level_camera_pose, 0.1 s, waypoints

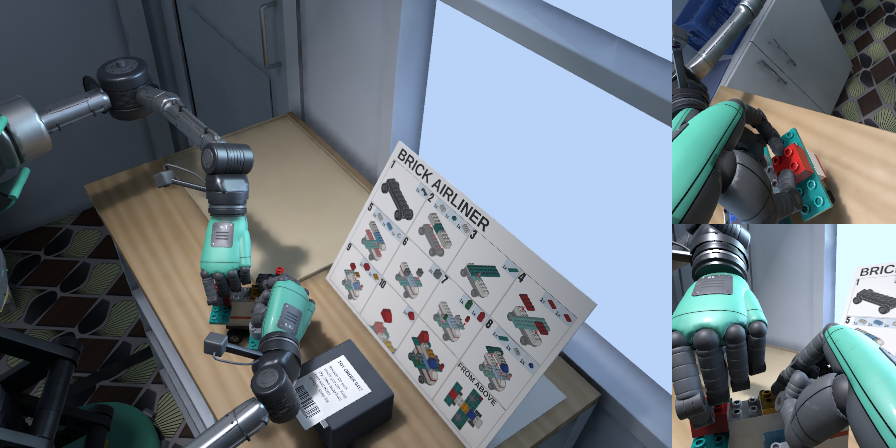R -117 774 656, -40 54 74, 50 -54 67, 0, tips 21 44 80, 17 49 125, 6 44 75, -10 40 66, -22 39 60. L -185 786 661, 2 100 -1, 5 1 100, 8, tips 18 -31 106, 18 -62 108, 7 -45 63, -10 -43 56, -22 -42 51. Base. Camera 1717, 0 69 72, 100 0 0
R471693414460554574550446567000t500500500i500500500m500500500r500500500l500500500 L454697415502600499505501600008t500500500i500500500m500500500r500500500l500500500 B500500500

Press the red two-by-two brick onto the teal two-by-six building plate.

R471695414460555573550446568000t500501500i500499500 L454699415502600499505501600000t500490496i502510495m500501500r501500500l501501500
